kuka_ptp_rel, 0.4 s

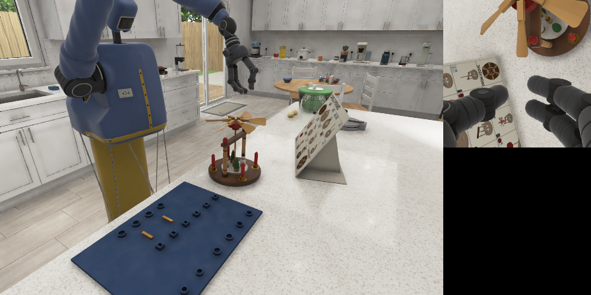R joints 141 -4 -110 102 -70 18 9, 696 212 324, 49 -8 -87, -87 -9 -48, 20, tips 0 -22 176, 15 21 177, -15 21 178. Torso joints 647. Base. Camera 1337 -640 530, -61 67 -42, 74 68 0

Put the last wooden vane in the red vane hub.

END
